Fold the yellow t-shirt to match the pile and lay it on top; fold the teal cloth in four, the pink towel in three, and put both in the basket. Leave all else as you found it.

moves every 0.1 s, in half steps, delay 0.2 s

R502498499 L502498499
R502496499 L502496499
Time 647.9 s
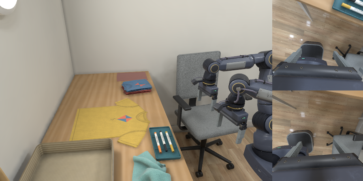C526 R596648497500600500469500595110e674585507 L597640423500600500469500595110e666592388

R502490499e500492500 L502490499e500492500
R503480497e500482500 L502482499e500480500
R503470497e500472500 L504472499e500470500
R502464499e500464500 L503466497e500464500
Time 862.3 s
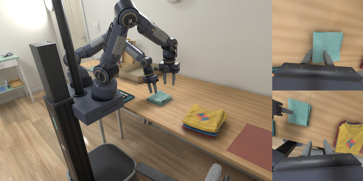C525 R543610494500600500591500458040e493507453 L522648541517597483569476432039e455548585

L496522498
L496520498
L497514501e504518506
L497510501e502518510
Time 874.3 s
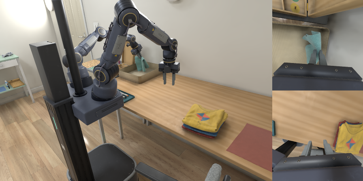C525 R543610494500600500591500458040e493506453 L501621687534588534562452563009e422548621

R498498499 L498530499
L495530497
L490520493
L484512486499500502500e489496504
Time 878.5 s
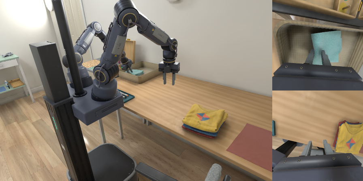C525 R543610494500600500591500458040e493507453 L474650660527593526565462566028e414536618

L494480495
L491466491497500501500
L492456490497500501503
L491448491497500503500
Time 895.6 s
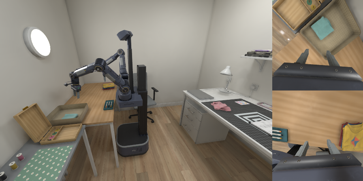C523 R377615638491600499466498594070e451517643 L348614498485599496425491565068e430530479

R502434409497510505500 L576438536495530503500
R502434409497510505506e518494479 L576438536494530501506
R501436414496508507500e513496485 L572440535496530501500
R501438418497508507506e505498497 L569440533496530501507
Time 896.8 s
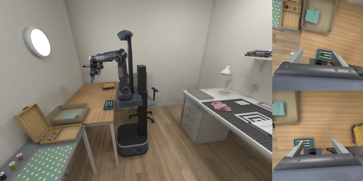C523 R376581592477597497486500599101e448518645 L385582517477597497483499598100e470517485

hold
hold
hold
hold
L500500502
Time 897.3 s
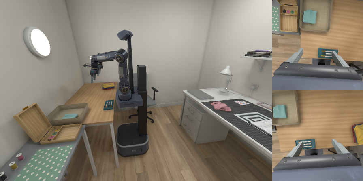C523 R376581592476597497487500599101e448518646 L386581517476597497487500599100e470517486

R502500501
hold
hold
hold
B498501503
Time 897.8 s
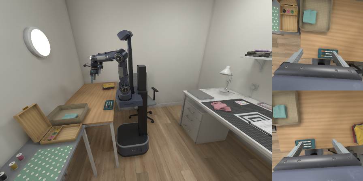C523 R376581592476597497487500599101e448518646 L386582517476597497487500599100e470517485

B493504513
B485508526
R507498496500500502500 B476511538
B469514550
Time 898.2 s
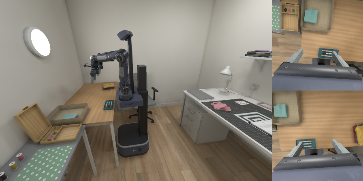C523 R377581589477597496485500599101e448518644 L389582514477597496485500599100e473517485

R508496500 B463517560
B458519568
B454520574
L506498501500500502500 B454520574
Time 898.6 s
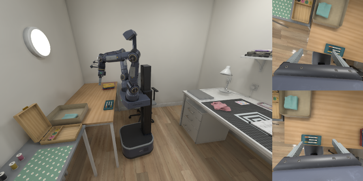C523 R390581568477597493469500595101e452518635 L413582497477597492469500595100e498517482

L500498502 B454521575
B455520573
B458519568
B464516559
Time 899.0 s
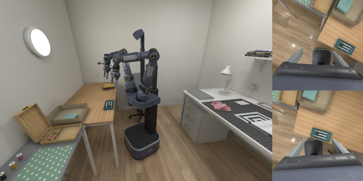C523 R417581541479597487447500585101e460518620 L457581477479597487447500585100e547517485

B470514549
B478511537
B485507525
B494503511
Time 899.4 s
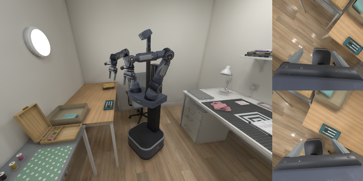C523 R434581530481597484435500576101e465518615 L483581472481597484435500576100e568517491

B499501504
B500500505
B500500510
B500500514
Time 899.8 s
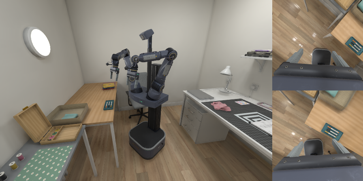C523 R438581527482597484433500574101e467518612 L488581471482597484433500574100e576517494

B500500519
B500500524
B500500528
B500500532
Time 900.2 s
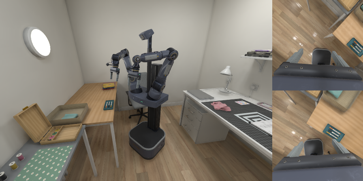C523 R440581522483597483429500570101e465518610 L493581469483597483429500571100e578517496

B500500537
B500500542
B500500545
B500500550
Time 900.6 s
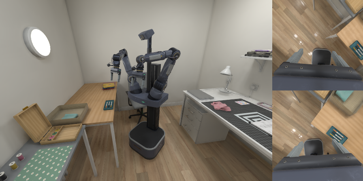C523 R445581511485597481421500562101e460518600 L504581465485597481421500562100e587517502

B500500553
B500500557
B500500559
B500500563
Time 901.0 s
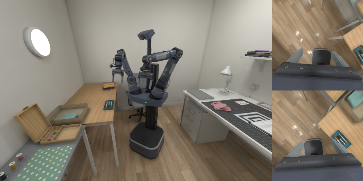C523 R455581498488597479412500548101e455518588 L520581461488597479413500548100e596517511

B500500567
B500500570
B500500572
B500500575
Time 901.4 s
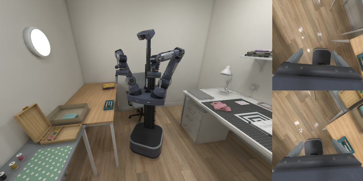C523 R467581485492597477406500533101e452518576 L538581461492597477406500533100e603517521

B500500576
B500500578
B500500581
B500500583
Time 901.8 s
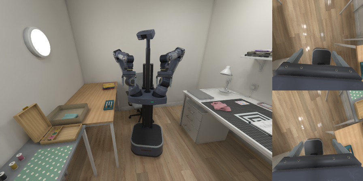C523 R486581472497597476401500511101e451518558 L561581464497597476401500511100e611517537

B500500585
B500500586
B500500587
B500500588
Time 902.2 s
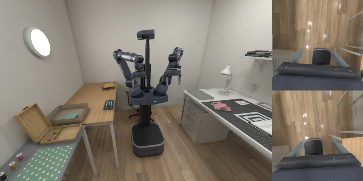C523 R514581463504597476402500482101e457518533 L588581476504597476402500482100e615517562

B500500589
B500500587
B500500588
B500500586
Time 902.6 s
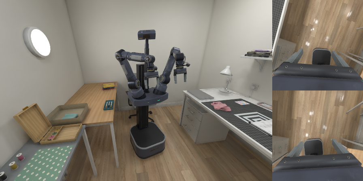C523 R541581461510597478410500457101e468518513 L609581493510597478410500457100e613517584

B500500589
B500500588
B500500586
B500500586
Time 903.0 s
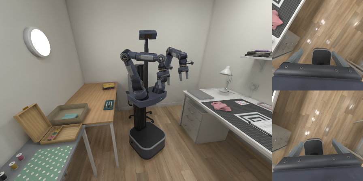C523 R564581465515597481422500438101e479518502 L623581512515597481422500438100e607517598

B500500582
B500500581
B500500580
B500500579
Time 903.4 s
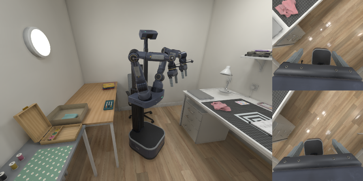C523 R591581478520597486442500418101e501518488 L634581539520597486442500418100e593517619

B500500576
B500500573
B500500569
B500500568
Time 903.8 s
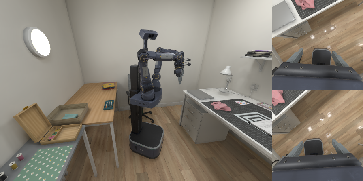C523 R607581491522597490460500408101e515518483 L637581560522597490460500408100e582517629

B500500564
B500500560
B500500557
B500500553
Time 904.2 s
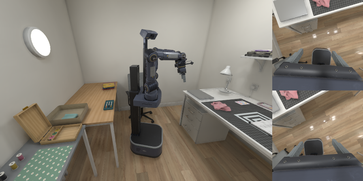C523 R620581507524597495479500402101e532518481 L636581581524597495479500402100e568517637

B500500549
B500500546
B500500542
B500500538
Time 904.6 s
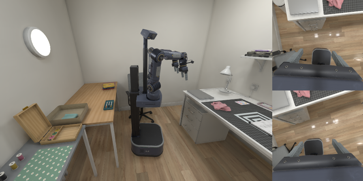C523 R628581523524597499497500400101e548518482 L631581598524597499496500400100e553517643

B500500534
B500500530
B500500525
B500500520
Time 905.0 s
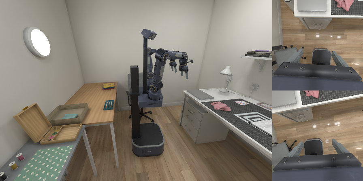C523 R632581533524597502507500400101e556518484 L627581608524597502507500400100e544517644

B500500517
B500500512
B500500507
hold
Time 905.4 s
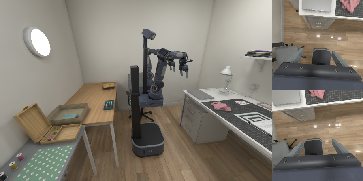C523 R634581538524597503512500401101e560518485 L625581612524597503512500401100e541517644

hold
hold
B502499500
B508496500
B516493500
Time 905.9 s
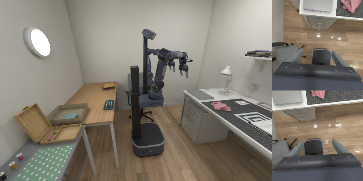C523 R634581538524597503513500401101e561518485 L624581613524597503513500401100e540517644

B524490500
B531486500
B538482499
B544480499
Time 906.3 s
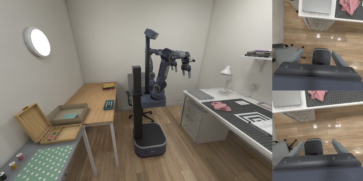C523 R644581536524597503513500401101e571518482 L634581610524597503513500401100e550517641

B551477500
B555475500
B559473499
B561472499
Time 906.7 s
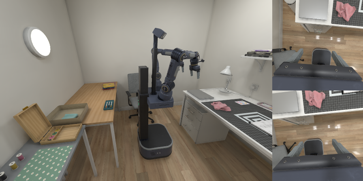C523 R663581530524597503513500401101e587518477 L653581604524597503512500401100e566517637

B563472500
B565471500
B565470499
B564471499
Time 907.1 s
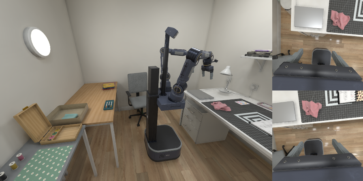C523 R691581521524597503512500401101e614518469 L682581595524597503512500401100e593517628

B562472499
B557474499
B554475500
B548478500
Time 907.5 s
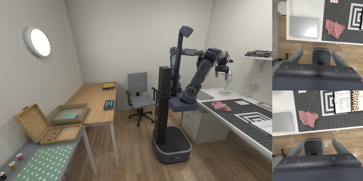C523 R723581510524597503512500401101e649518458 L714581585524597503512500401100e629517617

B543481499
B538483499
B530486500
B522490500
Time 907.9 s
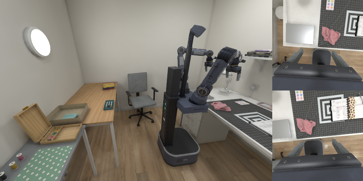C523 R743581504524597503512500401101e669518452 L734581579524597503512500401100e649517611

B514494500
B507497500
hold
hold
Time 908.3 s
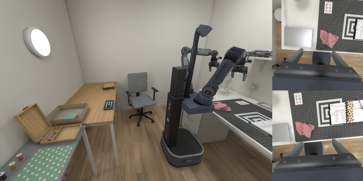C523 R750581502524597503512500401101e676518450 L741581576524597503512500401100e656517608

hold
hold
hold
hold
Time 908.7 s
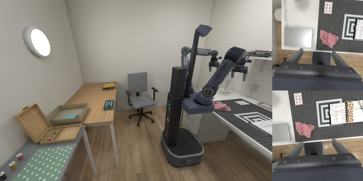C523 R750581502524597503512500401101e677518449 L741581577524597503512500401100e656517609

hold
R499506502499488502500 L500506500500512502500
R501514504497474505500 L504514499503524505500
R505524505495470505500 L512526497504530507500
R506536507495470505500 L518534496503530505500
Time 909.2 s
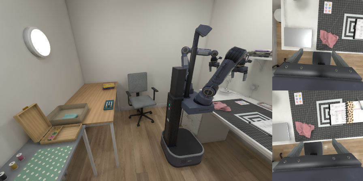C523 R750582502523597503515500401101e678519448 L741582577524597502508500400100e657517609

R509548512495468505500 L522548499503530505500
R511556514497470505500 L526556498503530505500
R512564516497470505500 L531564499501530506500
R514568515495470503500e577540486 L534568498501528506500
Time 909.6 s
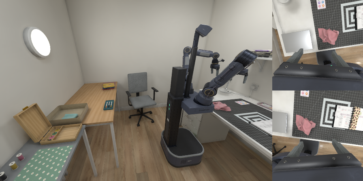C523 R752589504518598505538497407101e691524441 L745589576519598500486503401100e665518611

R514574517495470503500e582546491 L536574498503530505500
R517578519495470505500 L540576497503530505500
R517576519497470505500 L538576497503528505500
R516578517497470505500 L538578497503530505500
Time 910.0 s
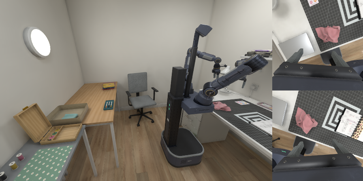C523 R755605507514599505558496418101e708533438 L753605576514599498464503407100e680522614

R516574517497470505500 L536574498503530505500
R514570515495470505500e562554512 L535570500503530505500
R514564515495470505500e556554512 L533564499503530505500
R513558513497470503500e548548513 L529558500503530505500
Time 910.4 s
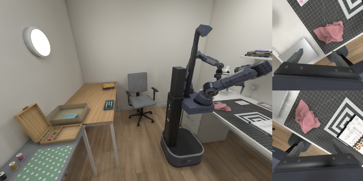C523 R759621511508600504575497433101e723543439 L761621575509600498444503417100e697530616

R509548510497470503500e540542513 L522550499503528503500
R506540507495470505500 L518540500503528503500
R503528505495470505500 L512526499503530505500
R503516503497472505500 L506516499501528506500
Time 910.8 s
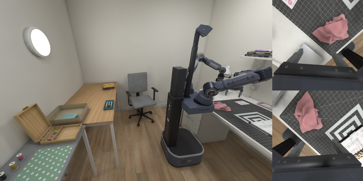C523 R762635514504600502588498452101e734553442 L768635575504600499427502432100e709539616

R500508502499484502500 L502508500501516504500
hold
hold
hold
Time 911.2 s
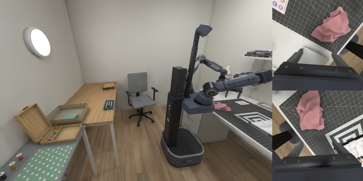C523 R763639515500600500595500469101e738558444 L771639575500600500416500446100e714544616

R499502502500500500490 L500504500500510500489
R499508506500502500480 L503514497500520500479e512518507
R502516510 L507528496500524500500e520528506
R503522514500504500470 L511538495500524500469e525532500
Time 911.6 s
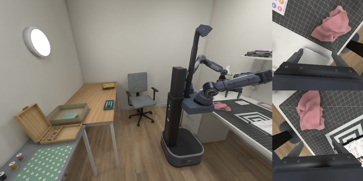C523 R763640515500600500595500469101e738558445 L771641575500600500412500452100e716546617

R504530518 L515548494500522498500e530536497
R505534521500504498478 L517554492500522498474e534540496
R505536523500504498500 L517558492500522500500e536546494
R505536523500504500490 L519560492500524500490e533548492
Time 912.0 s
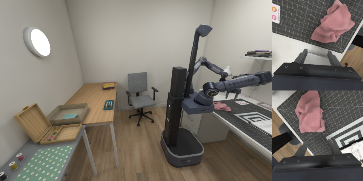C523 R765646518500600500594500467064e741561447 L774649574500600500406500466063e720551617

R505538521 L519560492501524498500e533548490
R507536521500502500490 L517556492501522498489
R504530518500504500500 L515550492500522500500
R504526516502504500490 L513544493500524500490
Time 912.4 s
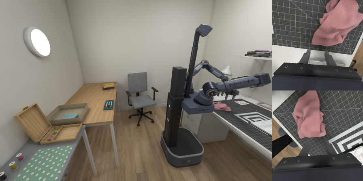C523 R766654523500600500594500465043e745566453 L778662572500600500401500483042e727561615

R503518512 L509530496500524498500
R500512508500502498500 L503518497500522498500
L501508498500512500500
L500500498500504500500
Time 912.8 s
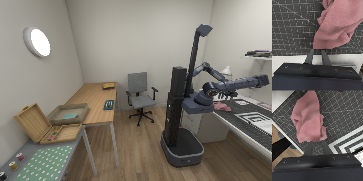C523 R767659526500600500593500463030e748570456 L781671571500600500400500501028e731569613

hold
L498498500
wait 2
R499508502 L498506500
R499518506e507520504 L498514499
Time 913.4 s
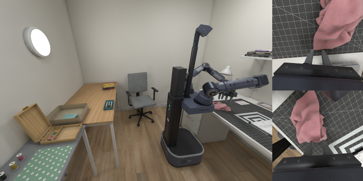C523 R767660527500600500593500462030e748570457 L781672570500600500400500505028e732570613

R502530510 L500526498
R502536510 L500532498
R500536508 L498534499
R499534506 L498530499
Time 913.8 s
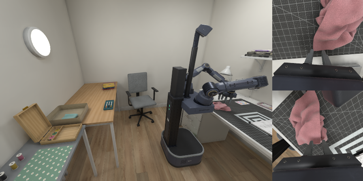C523 R768664528500600500592500462030e750575459 L781676570500600500400500505028e733573612

R499530504 L498524499
R500526502 L498520500
R498522500 L498518500
R498520499 L498516500
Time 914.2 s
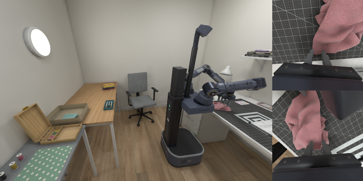C523 R768671529500600500592500462030e751578461 L781682570500600500400500505028e734576612

R498514500e503518497 L498510500
R500510500e503518495 L498506500
Re501510498 L498508500
hold
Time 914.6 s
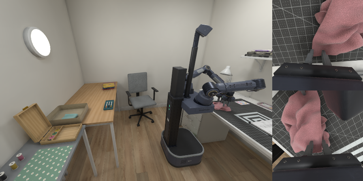C523 R768676529500600500593500462030e752582461 L781685570500600500400500505028e735578611

L498506500
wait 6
R500498498500500500495 L498506500500500500495
hold
R498498500500502500495
